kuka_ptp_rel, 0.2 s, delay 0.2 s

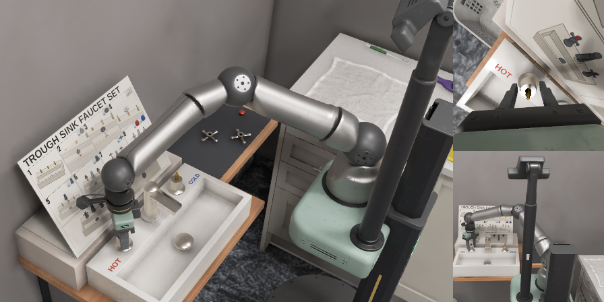R joints -23 63 54 70 -50 71 -151, 456 496 121, -1 0 -100, 74 -67 0, 46. Torso joints 539. Camera -207 1254 1382, 33 -64 -69, -85 -52 7

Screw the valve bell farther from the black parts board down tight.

PTP_REL {A1 -0.90, A2 -1.03, A3 -2.51, A4 0.18, A5 2.29, A6 -1.35, A7 22.30}
GRIP(9.7)
SET_torso({t1 1.0})
